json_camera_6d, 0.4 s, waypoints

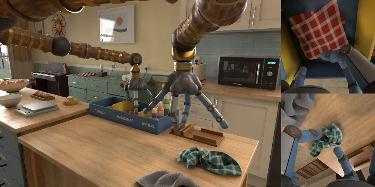R 140 99 718, 0 97 22, 53 -19 83, 47, tips 0 -33 179, 143 0 161, 0 33 179, -145 0 158. L -28 80 1241, 1 98 18, -100 2 -3, 75, tips 0 -10 164, 125 0 171, 0 -105 179, -52 0 179. Base. Camera 437, 0 -97 -23
{"right": {"position": [0.140, 0.099, 0.718], "rotation": [-0.849, -0.118, 0.516, 0.529, -0.192, 0.827], "gripper": 0.047, "thumb": [0.000, -0.033, 0.179], "index": [0.143, 0.000, 0.161], "middle": [0.000, 0.033, 0.179], "ring": [-0.145, 0.000, 0.158]}, "left": {"position": [-0.028, 0.080, 1.241], "rotation": [0.031, 0.176, -0.984, -0.999, 0.015, -0.029], "gripper": 0.075, "thumb": [0.000, -0.010, 0.164], "index": [0.125, 0.000, 0.171], "middle": [0.000, -0.105, 0.179], "ring": [-0.052, 0.000, 0.179]}, "base": [0.000, 0.000, 0.000]}

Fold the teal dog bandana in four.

{"right": {"position": [0.140, 0.099, 0.718], "rotation": [-0.848, -0.117, 0.516, 0.529, -0.192, 0.827], "gripper": 0.047, "thumb": [0.000, -0.034, 0.179], "index": [0.147, 0.000, 0.156], "middle": [0.000, 0.033, 0.179], "ring": [-0.146, 0.000, 0.158]}, "left": {"position": [-0.040, 0.024, 1.214], "rotation": [0.040, 0.175, -0.984, -0.999, 0.012, -0.038], "gripper": 0.075, "thumb": [0.000, -0.011, 0.164], "index": [0.124, 0.000, 0.171], "middle": [0.000, -0.105, 0.179], "ring": [-0.053, 0.000, 0.179]}, "base": [0.000, 0.000, 0.000]}
